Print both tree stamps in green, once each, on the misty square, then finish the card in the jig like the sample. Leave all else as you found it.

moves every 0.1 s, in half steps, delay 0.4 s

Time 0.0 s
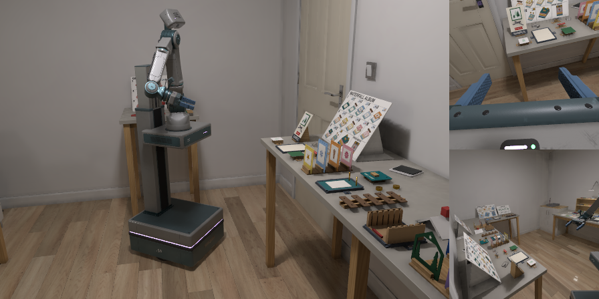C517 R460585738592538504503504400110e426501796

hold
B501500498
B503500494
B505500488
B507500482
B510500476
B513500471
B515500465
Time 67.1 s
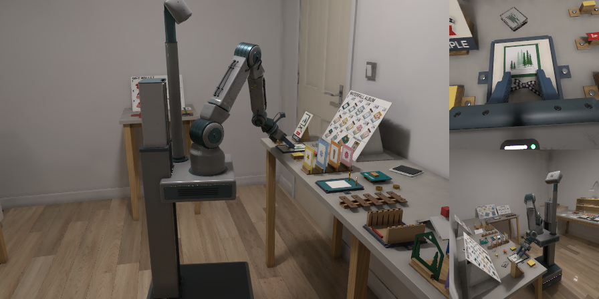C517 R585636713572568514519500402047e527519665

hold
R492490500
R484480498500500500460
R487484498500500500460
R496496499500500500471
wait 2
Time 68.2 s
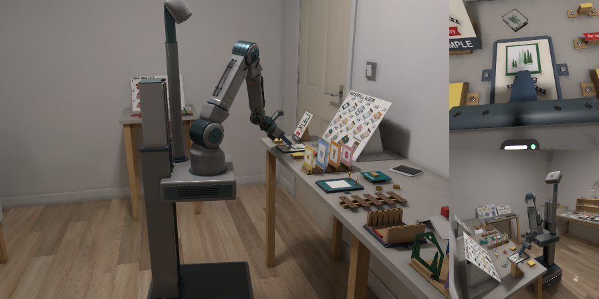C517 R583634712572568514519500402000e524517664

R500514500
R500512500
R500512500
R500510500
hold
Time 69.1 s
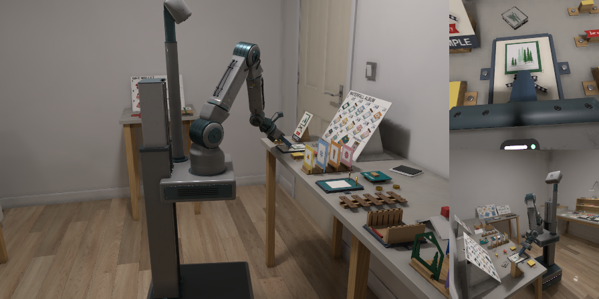C517 R583636712573567514519500402000e526518665

R526454463500500500540
R541462445500500503540
R550476431500500503540
R554490424500500503540
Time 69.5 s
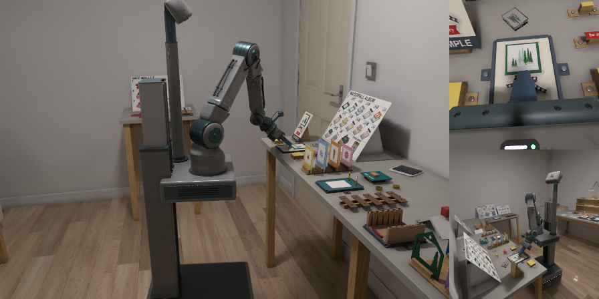C517 R584633712572568514519500402000e523515662

R554498424499500504533
R556504425499500504500
R551508430500500506500
R539514445499500507500
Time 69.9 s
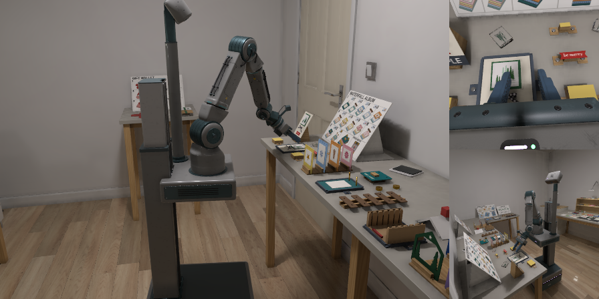C517 R593626699571569514519500402058e522511651

R526516463
R513512482500500503500
hold
hold
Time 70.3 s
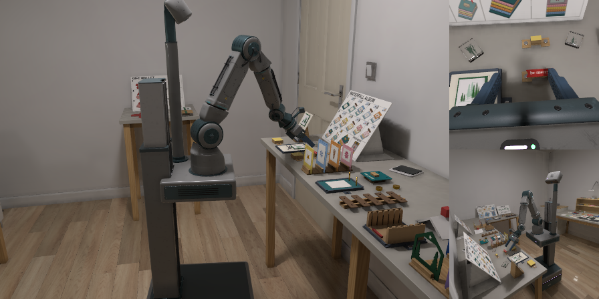C517 R604627683568572514519500402077e526511644

hold
R508516503499502499500
R517530503
R514528503
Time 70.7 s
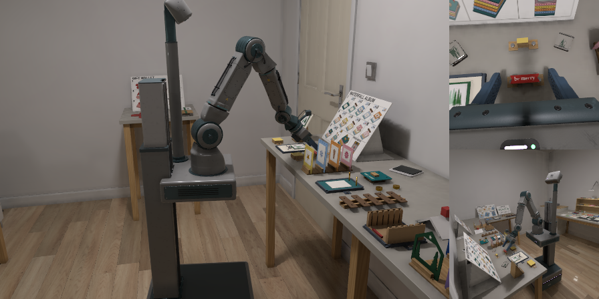C517 R607629680567573514519500402077e528512643

R504514501
hold
hold
hold
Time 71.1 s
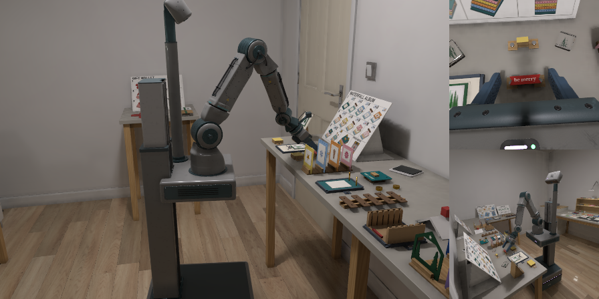C517 R609633681567573512518500402077e533515644

R499500499500500500477
hold
hold
R500500500500500500496
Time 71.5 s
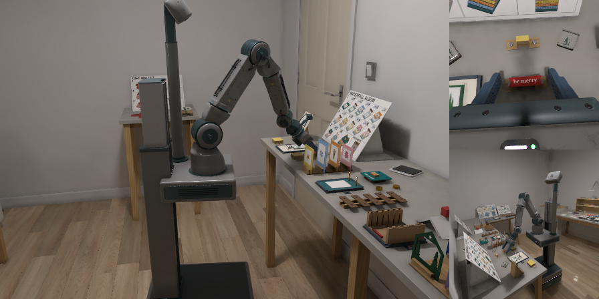C517 R609634681568573512518500402077e533516644

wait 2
R500482500
R496466504
R473456521
R450460541e438472525
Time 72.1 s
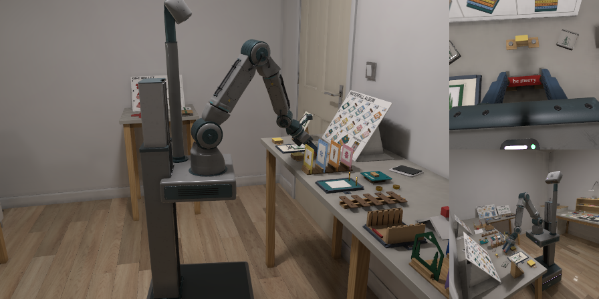C517 R609634680568573512518500402056e533516644

R433472557e442478532
R423488564
R423504567
R425516569
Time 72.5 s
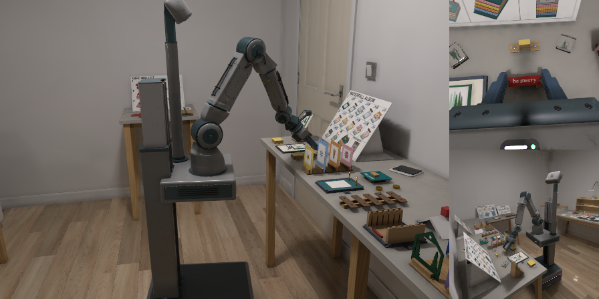C517 R605627684568573513519500402056e524511647

R429528567
R436536563
R452538548501500501500
R467534532
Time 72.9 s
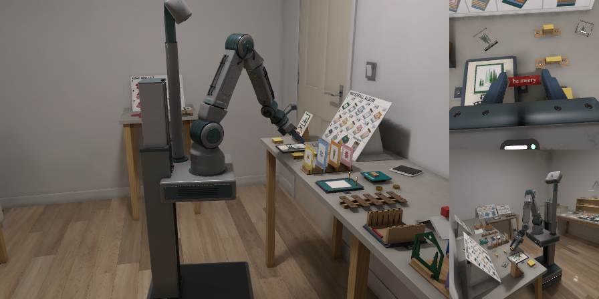C517 R589625698568572512518500402056e517509654

R484520515
hold
hold
R500498500
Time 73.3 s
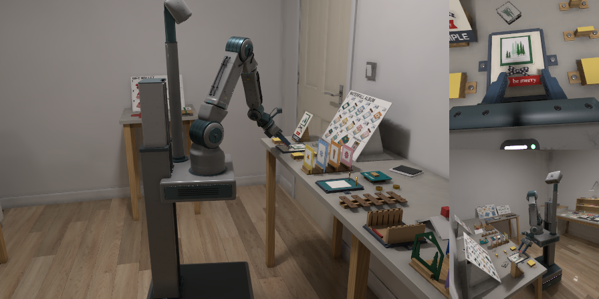C517 R577632709568573512518500402056e518513661

hold
R500500500
R501506501
R503512500
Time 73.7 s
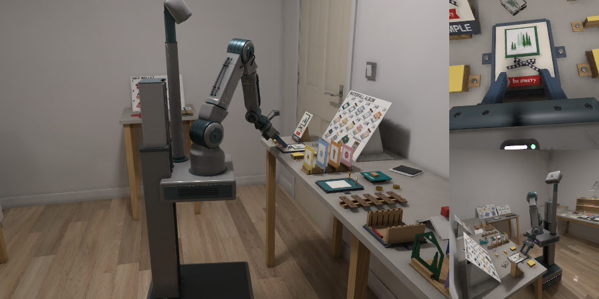C517 R575634711567573513518500402056e519514664

R503512500
R500508500
hold
R500502500500500500510
R500500500500500500509
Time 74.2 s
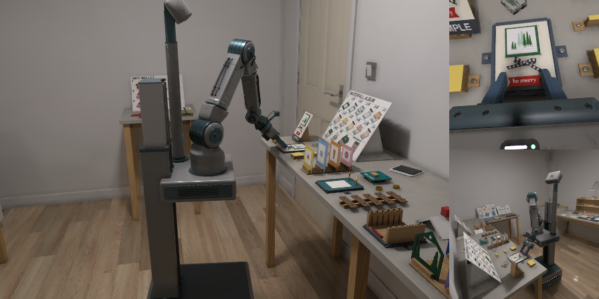C517 R575636711567573513518500402056e520515665

hold
hold
hold
hold
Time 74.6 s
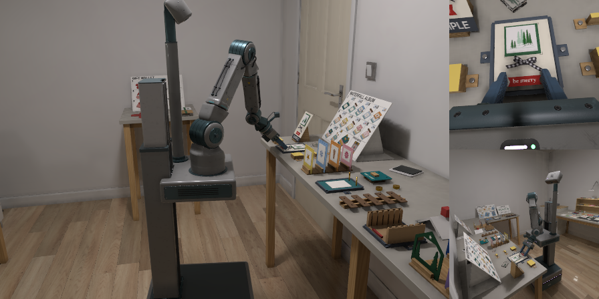C517 R575637711567573513518500402066e521516665

R499494499
R499490499500500500460
R500492500500500500460
R501496501500500500460
R501498499500500500489
R500500497
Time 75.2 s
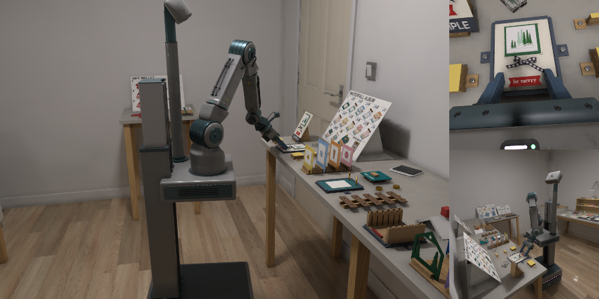C517 R575636711567573513518500402065e520515664

R500504500
R500508500
R500510500
R500510500
